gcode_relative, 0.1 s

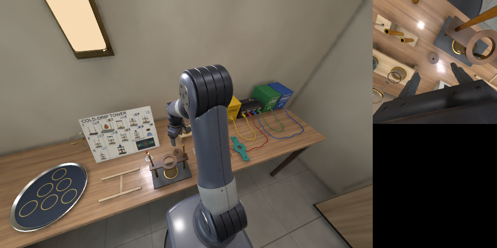R 481 32 192, -1 0 -100, -74 67 1, 80. Base. Camera 17 129 803, 66 -22 -72, -31 -95 0

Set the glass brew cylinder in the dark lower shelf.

G91 G1 X17.6 Y-12.3 Z-4.9 A-0.2 B0.0 C-1.3 S80.1
